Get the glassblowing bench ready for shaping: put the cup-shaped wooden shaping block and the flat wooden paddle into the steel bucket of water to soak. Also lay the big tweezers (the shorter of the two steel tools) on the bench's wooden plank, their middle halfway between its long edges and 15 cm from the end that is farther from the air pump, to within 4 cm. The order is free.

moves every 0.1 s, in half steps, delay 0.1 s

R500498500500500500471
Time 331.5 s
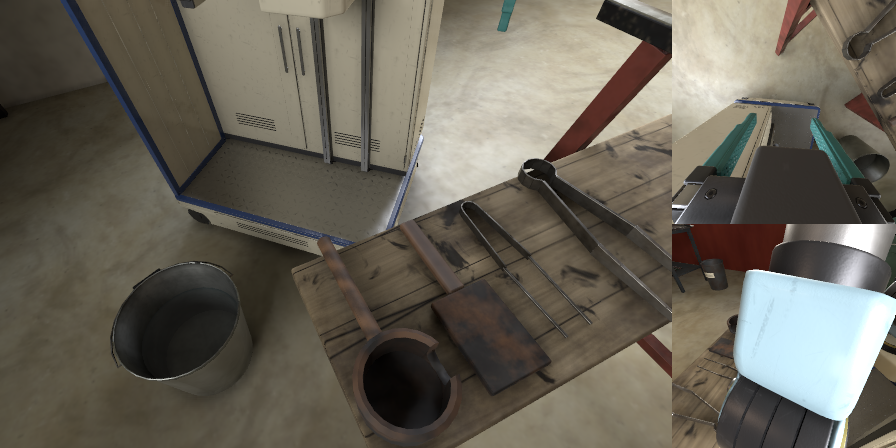C552 R582589452499600500466499406080e531453438

R488502485500502500500
R471510463500508500500
R452516439500512500500
R442520425502514502500
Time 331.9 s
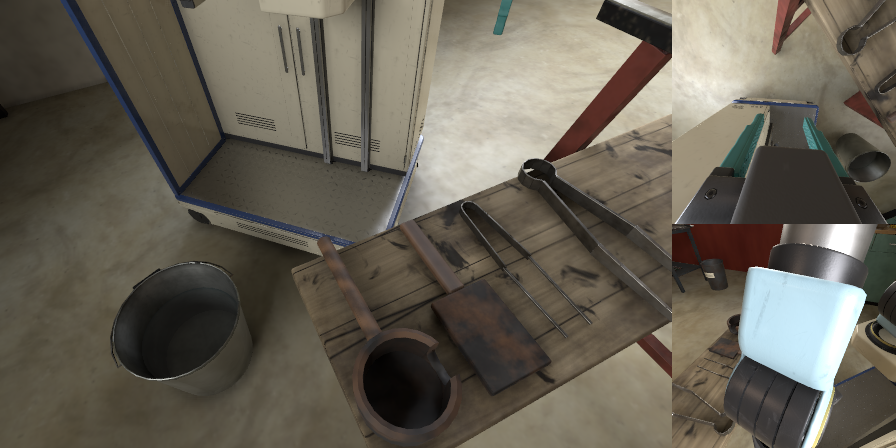C552 R578591446499600500462500408053e529452437

R435524415502516502500
R433524414500516502500
R431522414500516502500
R433524414500516500500
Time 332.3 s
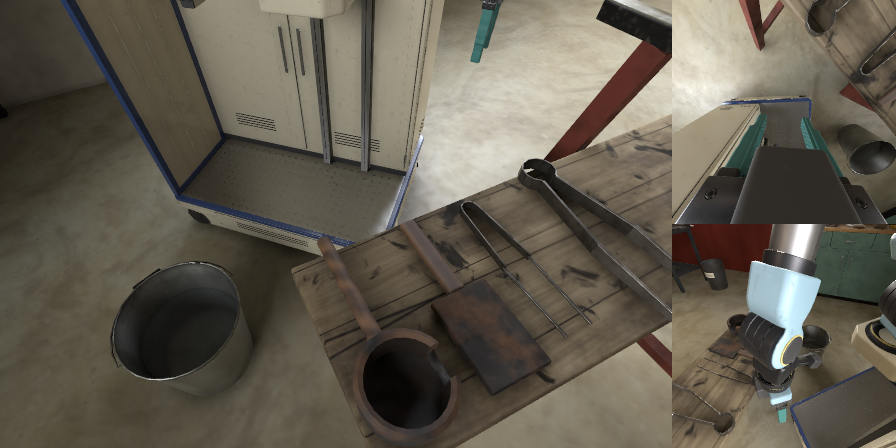C552 R564596428498600501452500413051e524452430

R433524414500516500500
R433524414500516502500
R433524414500516502500
R433524414500516502500
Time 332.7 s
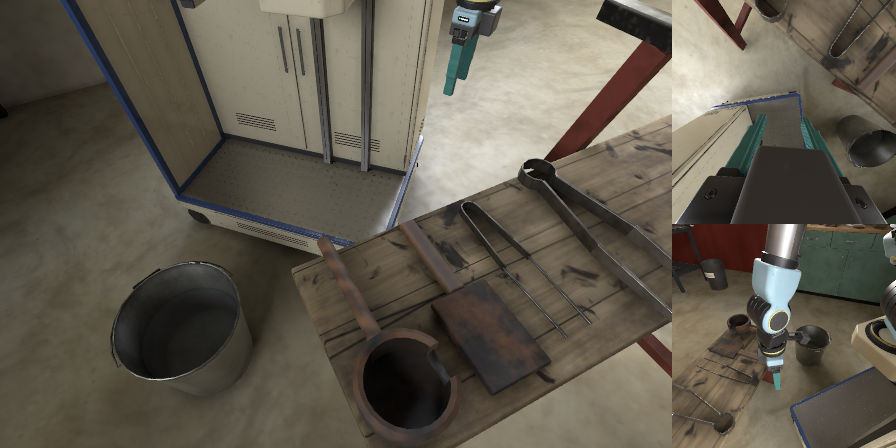C552 R549601410498600503441501419051e518454419

R433522414500516502500
R433522412500516502500
R433524412500518502500e452524441
R433524414500518502500
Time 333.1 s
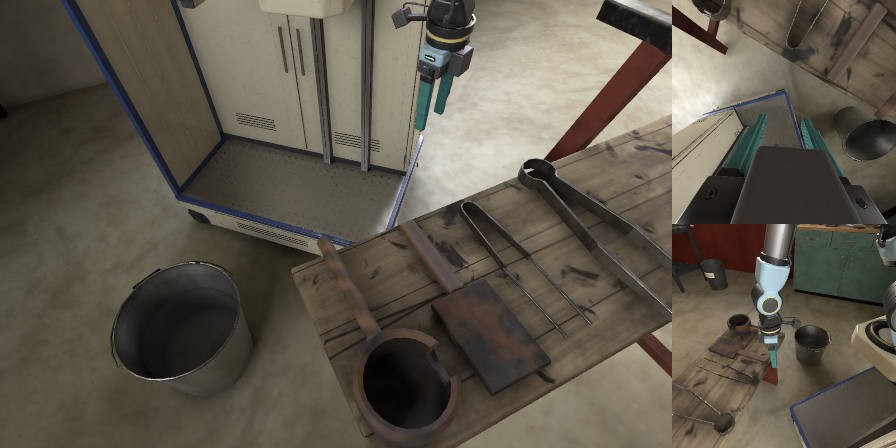C552 R535607391497600504432501427051e511458407

R433522416500516502500
R433522414500516502500
R433524414500516502500
R433524414500516502500
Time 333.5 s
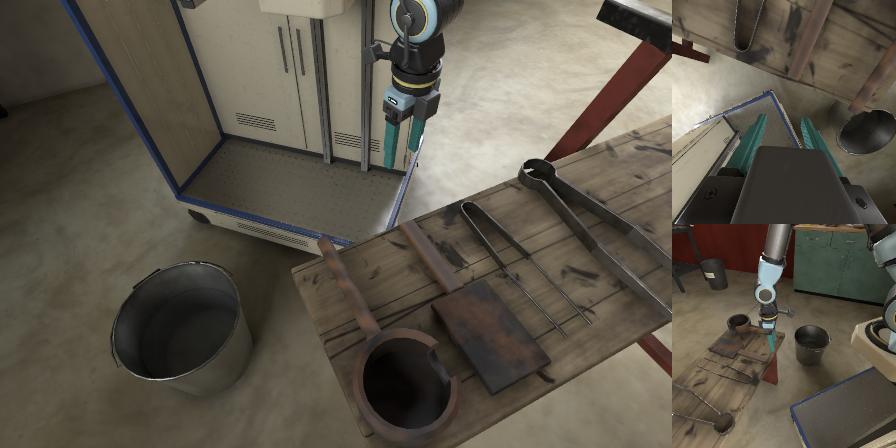C552 R520612373496600506423501436051e499464395

R433522414500516500500
R435522415500516500500
R433524416500516502500
R433524416500516502500
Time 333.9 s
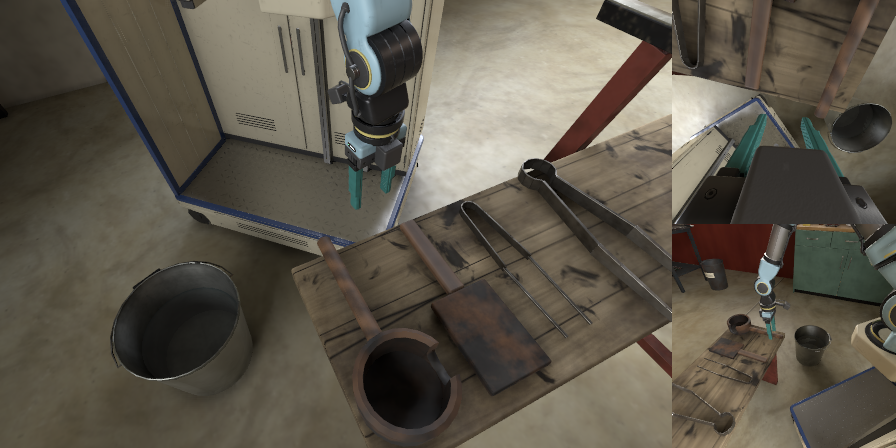C552 R506617354497600507416501446051e488472385

R436532419500516502500e453550461
R441544427500516502500
R455552447
R475556475498506500500
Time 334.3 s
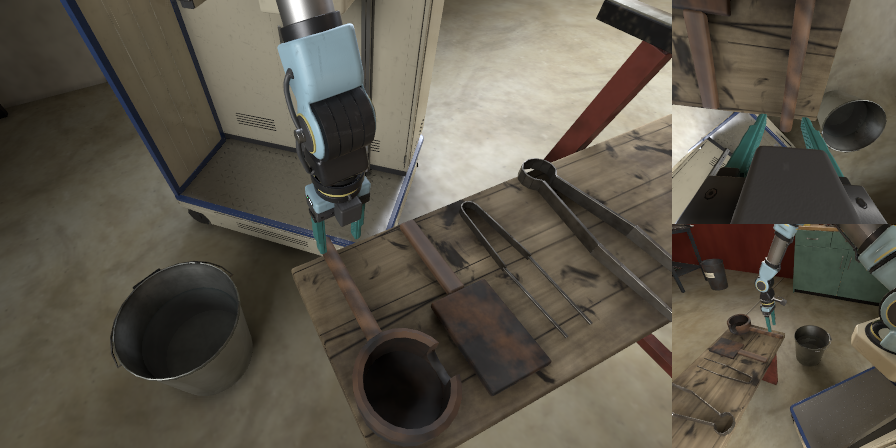C552 R493626337496600509410500456051e478484377

R491542493
R498518498
hold
hold
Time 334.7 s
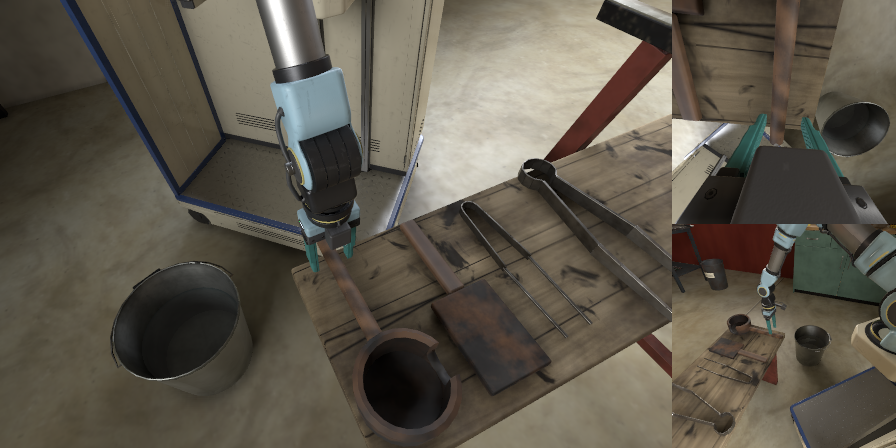C552 R491633335496600508409500458051e477491372

hold
R500498502
hold
R500496502
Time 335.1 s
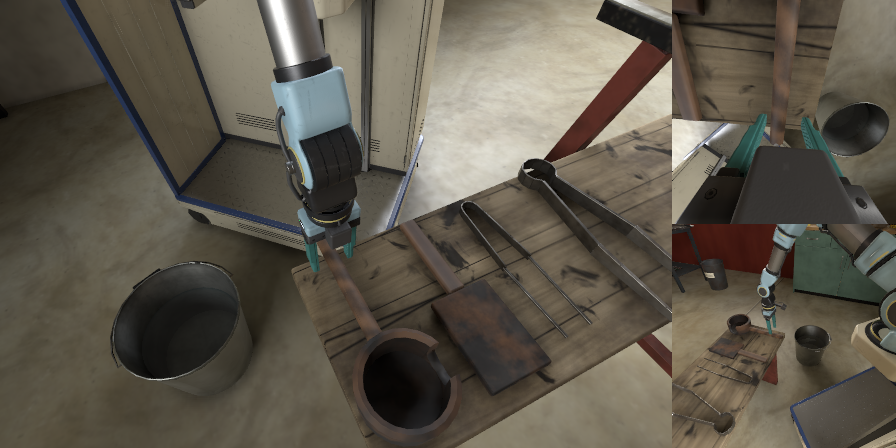C552 R491633336496600508410500457051e477491372

hold
hold
R500500504
R504512514500502500500
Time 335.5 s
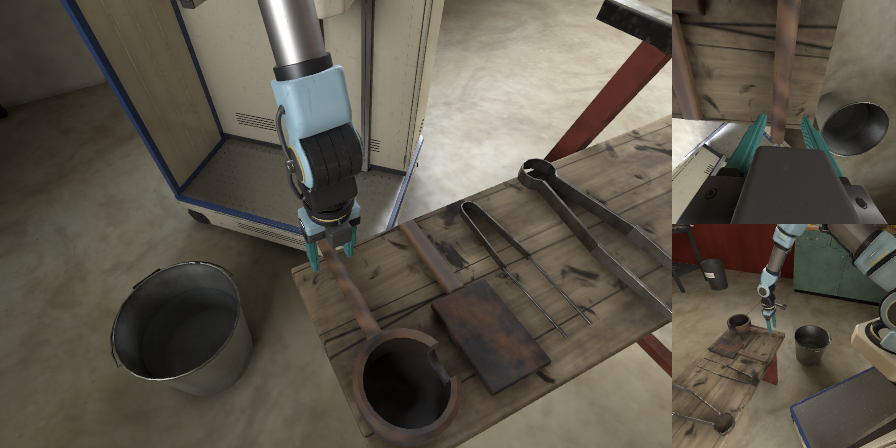C552 R491633336496600508410500457051e477491372

R507524521
R504538518500502500500
R497546510
R499542504
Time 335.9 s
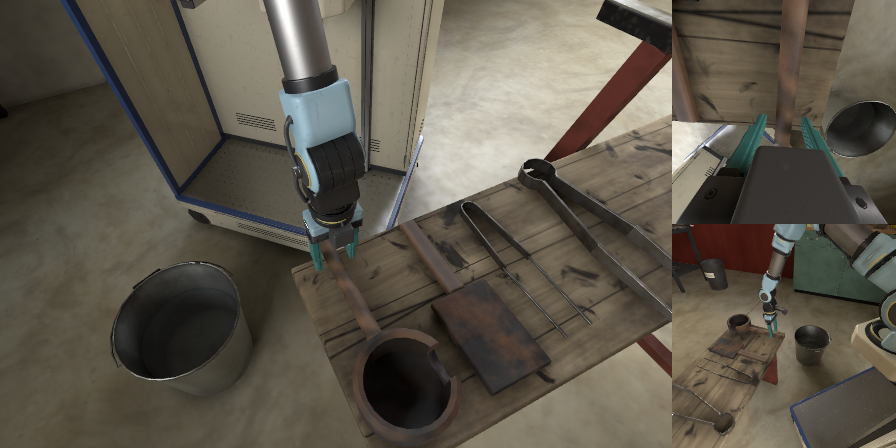C552 R491639339496600508409500459051e479494371

R500528502500500500460
R498516502500500500460
R498508502500500500460
R498502500500500500463
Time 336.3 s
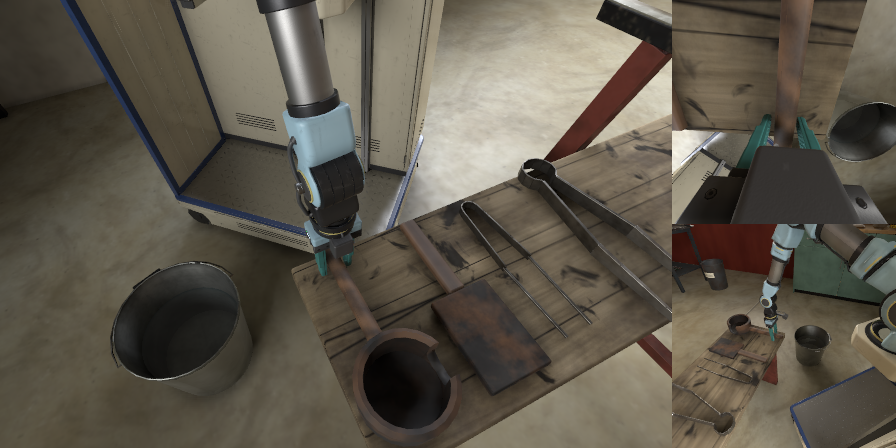C552 R491645340496600508409500459032e480499368

hold
R500498500
hold
hold
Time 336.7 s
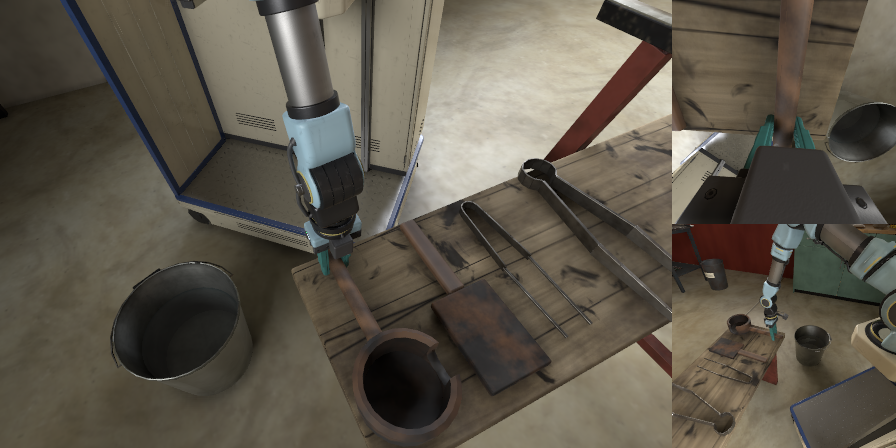C552 R491645340496600508409500459027e480499368

hold
R502472498
R501444496
R503416492
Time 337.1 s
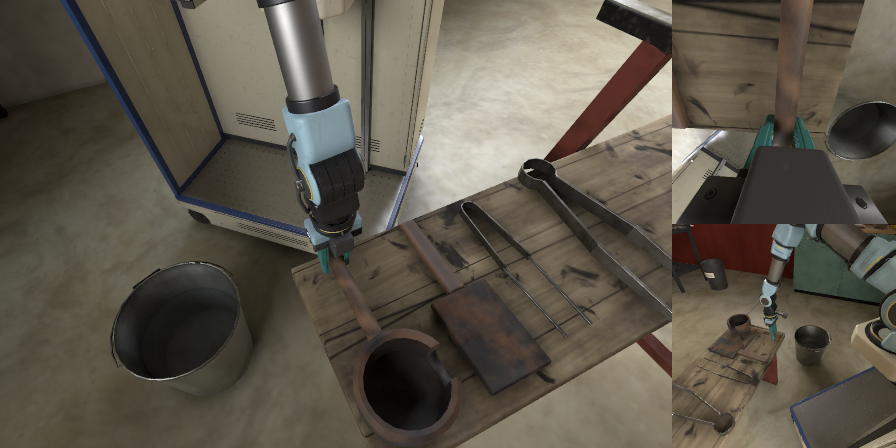C552 R492642339496600509409500459027e480498369

R505400489
R508390485e483430544
R508390483e483436544
R511390476e489442542
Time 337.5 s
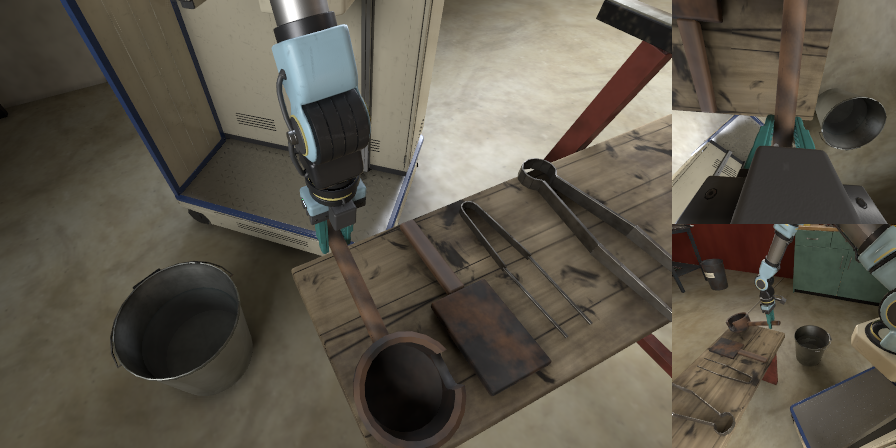C552 R493621336496600509409500459027e477484377

R513392472e493450539
R514392468
R516394468
R514392468
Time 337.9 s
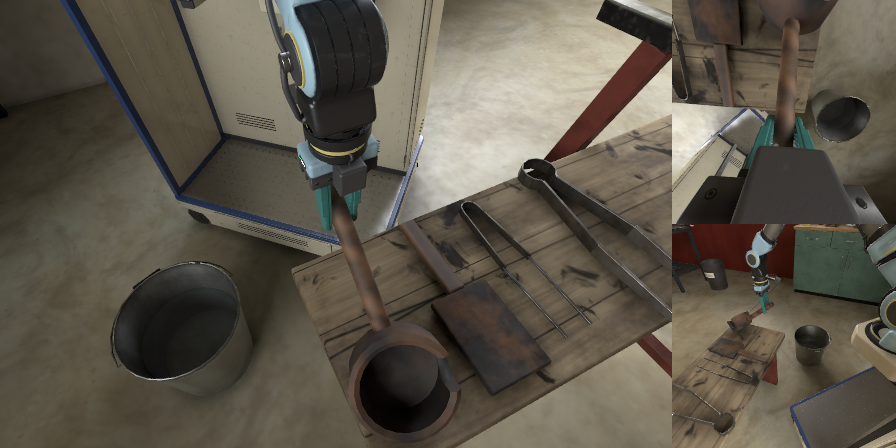C552 R496598330496600509409500459026e476473385

R512392470
R509388477
R504388485
R485394494496506500500
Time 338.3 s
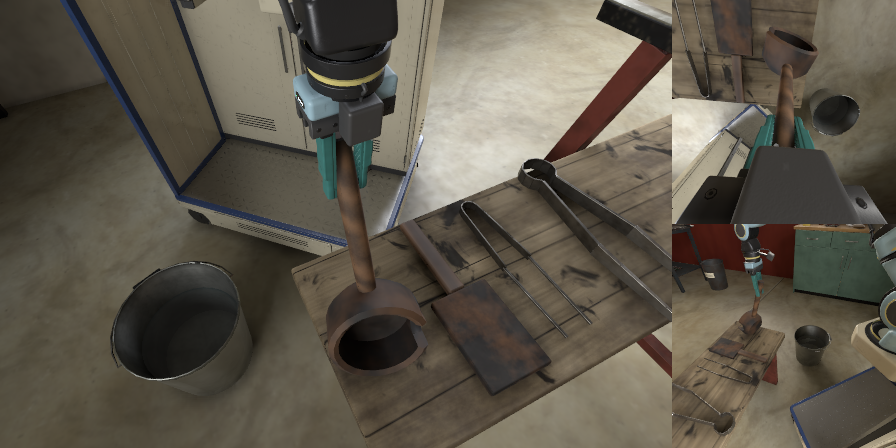C552 R498575325496599510409501459026e477466391

R460404505494514501500
R432434521496522500500e472464550
R409470533498528500500
R398502539500532500500
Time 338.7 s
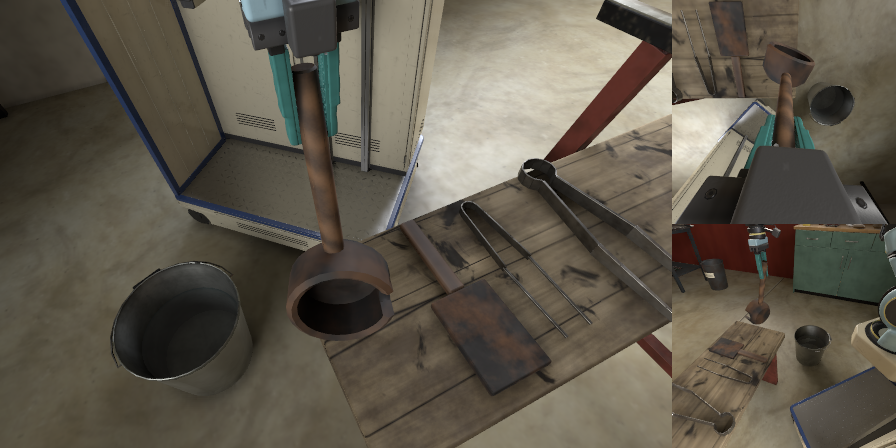C552 R488559327497600509405500470026e474459401

R400520539498534500500
R404538536498534500500
R409548533500532502500
R413556533500532500500
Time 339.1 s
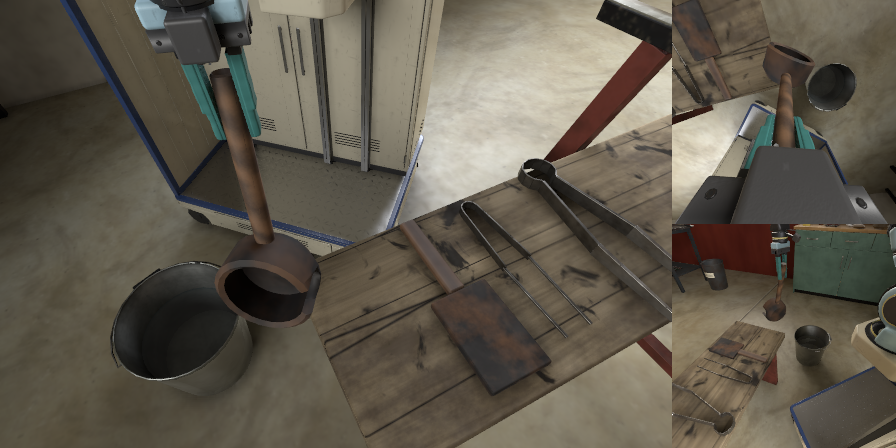C552 R467565335500600508400500495026e467456407

R417560532500532500500
R419564532500532500500
R421568532500532500500
R421568530500532500500e452526486
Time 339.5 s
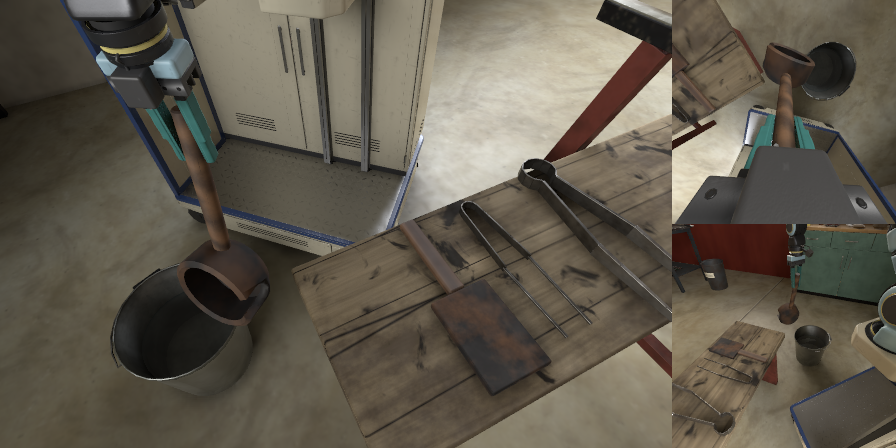C552 R449580342501600509402500519026e461458405

R423568530500532500500e452530484
R423568530500532500500e453532482
R423566530498532500500
R421568532500532502500
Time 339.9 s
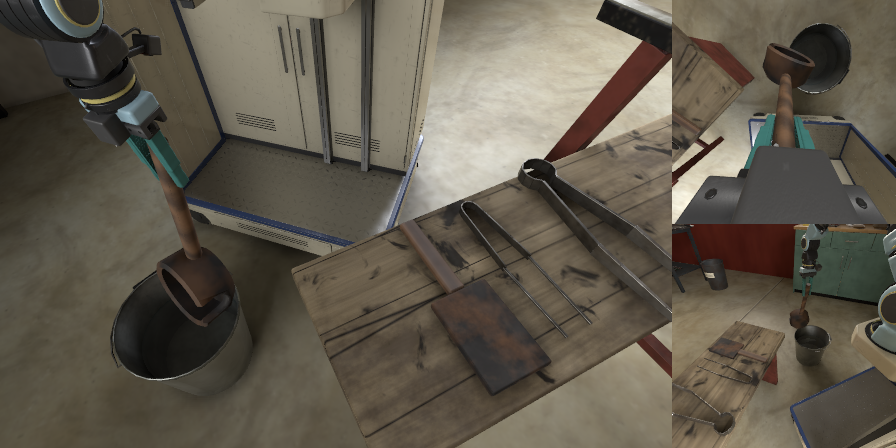C552 R432595348504600508409500542026e450465402

R425568529500532500500
R423566530500532500500
R423562528498530500500
R434556524498526502500
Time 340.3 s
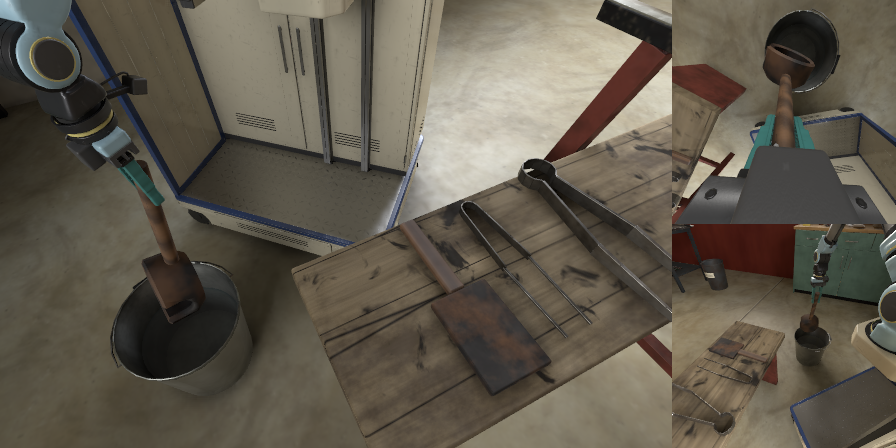C552 R415611355506600507422500562026e439474398

R450544520500520502500
R473522511500510502500
hold
R498494500498500500500
